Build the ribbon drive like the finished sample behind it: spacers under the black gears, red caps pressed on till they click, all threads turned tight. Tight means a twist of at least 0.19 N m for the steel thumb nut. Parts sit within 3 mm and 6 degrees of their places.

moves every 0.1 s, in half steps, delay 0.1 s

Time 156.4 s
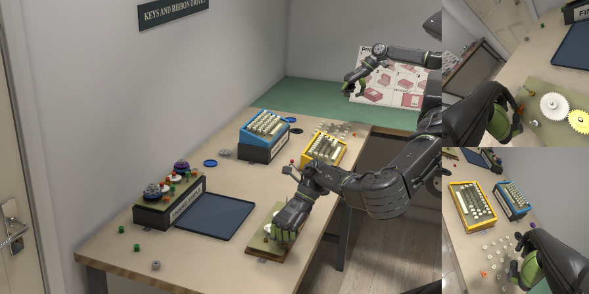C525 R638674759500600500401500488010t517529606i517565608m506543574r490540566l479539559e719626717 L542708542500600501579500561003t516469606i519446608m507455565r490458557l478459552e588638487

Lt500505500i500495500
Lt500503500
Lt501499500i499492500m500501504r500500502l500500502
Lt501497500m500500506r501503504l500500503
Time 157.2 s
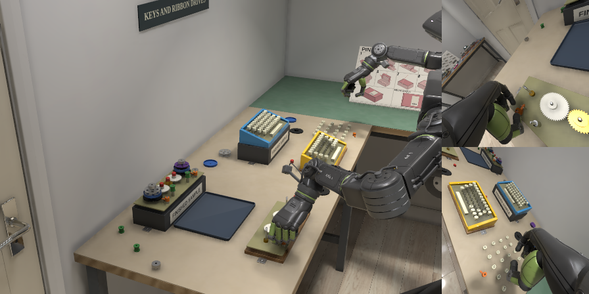C525 R638674759500600500401500488010t517529606i517565608m506543574r490540566l479539559e719626717 L542707542500600500579500561009t517470606i518436608m507456572r490459563l478460556e588637487

L515446524500508500500r500500502
L524444546500512500500r500500502l500500502e482490514
L533456567500518500500l501500501e469496529
L538472579500524500500
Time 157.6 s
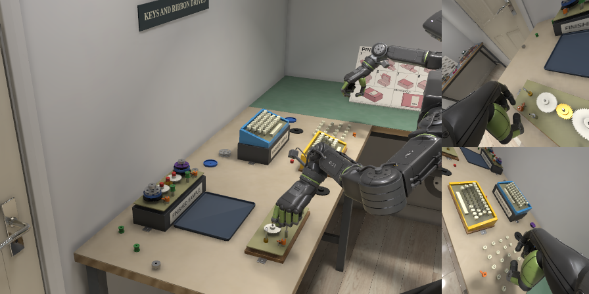C525 R638674759500600500401500489010t517529606i517565608m506543574r490540566l479539559e719626717 L546696549500600501584500555009t517470606i518436608m507456574r490460566l478460558e586636488

L543486586499526498500l501501501
L545494590499526498500
L546498591500526500500
L546500591500526500500e453518579
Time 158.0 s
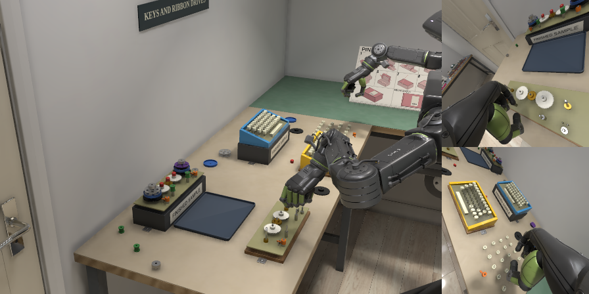C525 R638674759500600500401500488010t517529606i517565608m506543574r490540566l479539559e719626717 L555693569500600500593500538009t517470606i518436608m507456574r490460566l479461559e577639499

L546506591500526500500e457518588
L546514591500526500500e463520592
L544520588500526500500e466502595
L544524588500526500500e469486600
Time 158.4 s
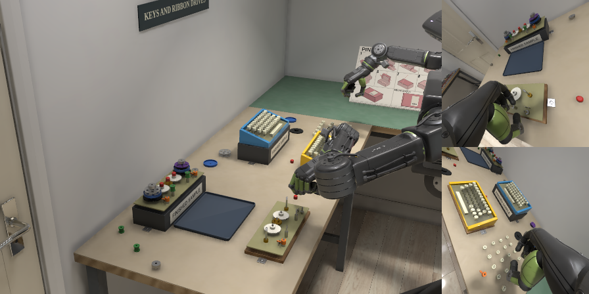C525 R638674759500600500401500488010t517529606i517565608m506543574r490540566l479539559e719626717 L565696589500600500598500519009t517470606i518436608m507456574r490460566l479461559e567643518

L544524588500526500500e478494601
L544526588502526499500e491512595
L544528588502526499500e500522591
L545530585500524500500e505524589
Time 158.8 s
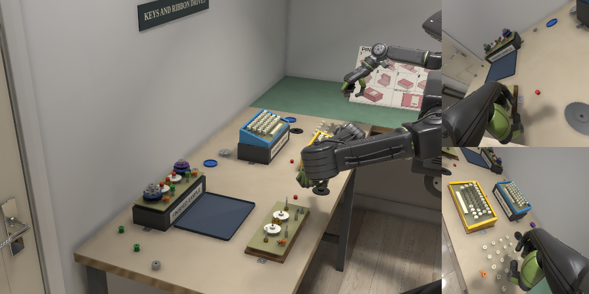C525 R638674759500600500401500488010t517529606i517565608m506543574r490540566l479539559e719626717 L574701609500600500600500499009t517470606i518436608m507456574r490460566l479461559e562643540

L542530584500524500500e510522585
L538530575502522499500e514520573
L533530562502518499500e514518559
L523526544500514500500
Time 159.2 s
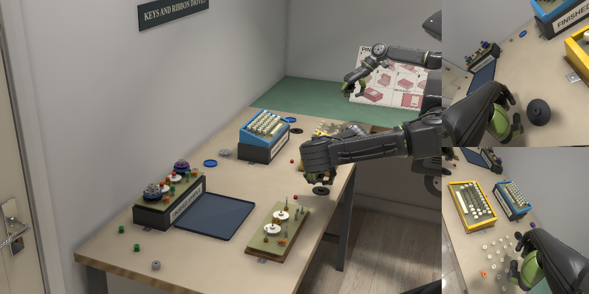C525 R638674759500600500401500488010t517529606i517565608m506543574r490540566l479539559e719626717 L583708627500600500598500482009t517470606i518436608m507456574r490460566l479461559e564648558

L514524527500510500500
L507518512
L503510503
L501504497
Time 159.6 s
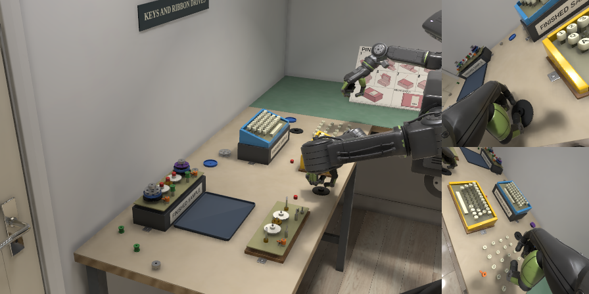C525 R638674759500600500401500488010t517529606i517565608m506543574r490540566l479539559e720626717 L586713633500600499597500477009t517470606i518436608m507456574r490460566l479461559e566651564

hold
hold
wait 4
L501500497t500507501i499493499
L501502497
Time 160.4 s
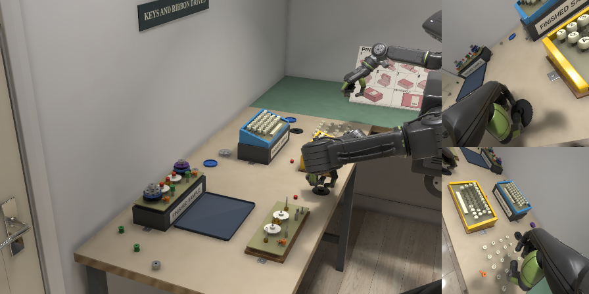C525 R638674759500600500401500488010t517529606i517565608m506543574r490540566l479539559e720626717 L586714633500600499597500477009t517470606i518436608m507456574r490460566l479461559e566651564

L501506497503500501500
L504510498t500501499
L503510497
L501506497
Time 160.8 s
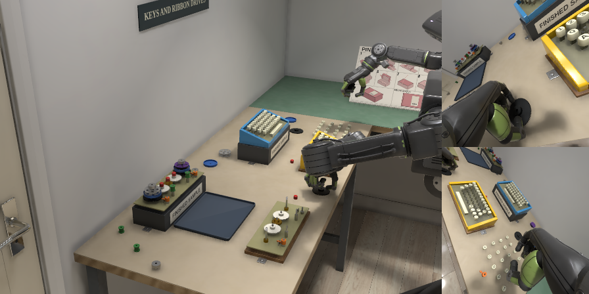C525 R638674759500600500401500488010t517529606i517565608m506543574r490540566l479539559e719626717 L586716633500600500597500477019t517477607i517429607m507456574r490460566l479461559e567652564

hold
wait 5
Lt500495500i500505500
hold
hold
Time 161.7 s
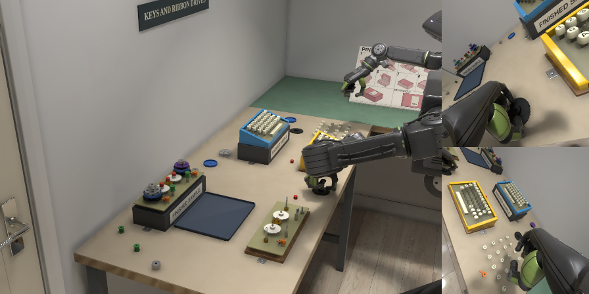C525 R638674759500600500401500488010t517529606i517565608m506543574r490540566l479539559e719626717 L586717633500600500597500477017t517476606i517430607m507456574r490460566l479461559e567653564

Li500505500
hold
Lt500499500i500505500
Lt501497500i501505500
